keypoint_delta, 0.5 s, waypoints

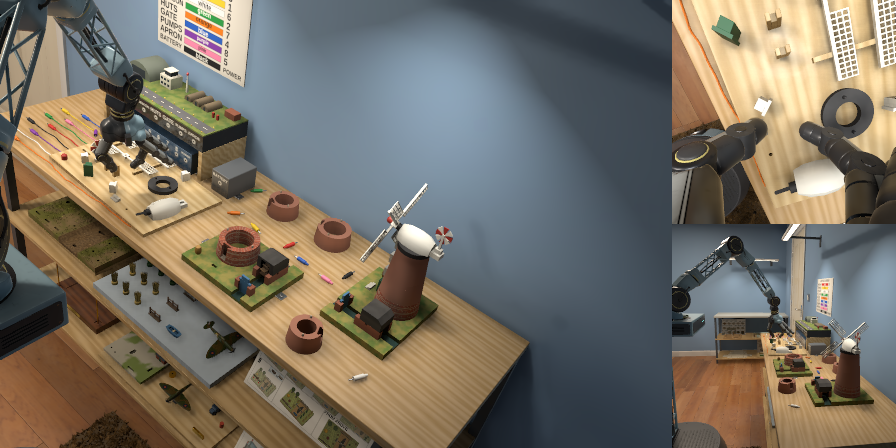R -431 995 1510, -4 98 17, 87 -5 49, 34, tips 0 -30 176, 30 124 157, 0 27 178, -30 123 158. Base. Camera 1106, 11 58 80, 98 -18 0

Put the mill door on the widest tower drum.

R368521575521502507525501465t500500500i500501499m500500500r500502498 B500500500
